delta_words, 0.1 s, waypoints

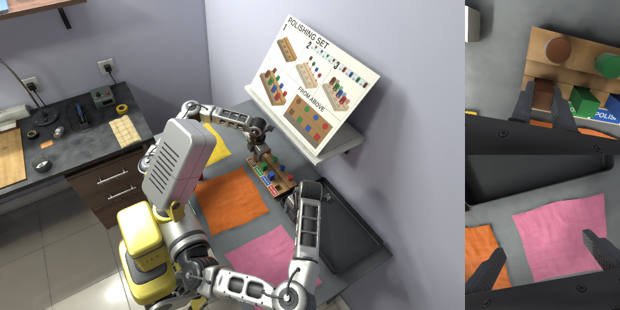R 217 913 432, 0 100 0, 48 0 -88, 110. L 111 1056 839, 6 100 3, 48 0 -88, 23. Base. Camera 1881, 0 78 63, 100 1 0

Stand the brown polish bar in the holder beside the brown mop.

L open 24 B500500500
